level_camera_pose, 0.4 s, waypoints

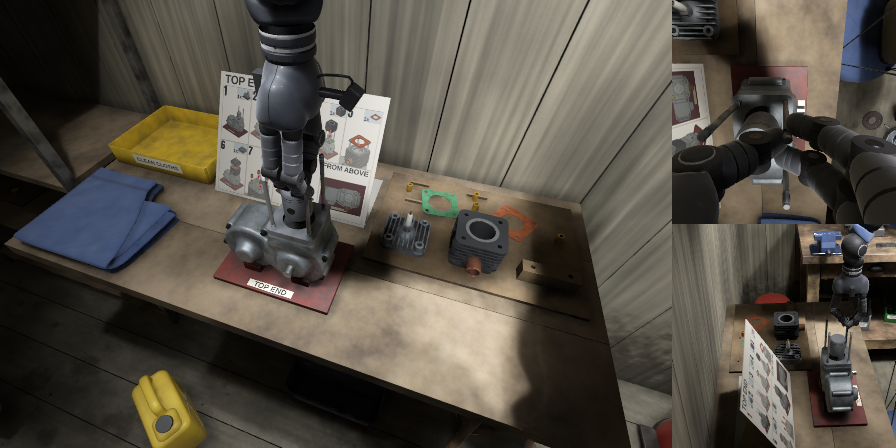R -53 319 383, -1 100 0, -38 -1 -92, 0, tips 0 -8 176, 15 10 178, -15 2 175. Base. Camera 606, 0 74 68, 100 0 0
R487580346499600500462499408000t500500500i500500500m500500500 B500500500

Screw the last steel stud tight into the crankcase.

R488580347500600500406500466000t500516491i500483492m500494496
